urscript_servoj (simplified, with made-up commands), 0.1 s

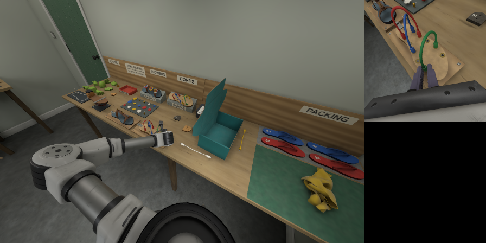R joints -71 96 116 121 146 67 76, 752 186 52, 59 37 -72, 54 -84 1, 11. Torso joints 666. Base. Camera 251 5 664, 74 5 -67, 6 -100 0
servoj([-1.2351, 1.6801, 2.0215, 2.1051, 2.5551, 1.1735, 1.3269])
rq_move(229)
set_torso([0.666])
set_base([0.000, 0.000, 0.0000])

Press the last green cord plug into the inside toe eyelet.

servoj([-1.2302, 1.6682, 2.0354, 2.0897, 2.5487, 1.1595, 1.3330])
rq_move(255)
set_base([0.000, 0.000, -0.0002])
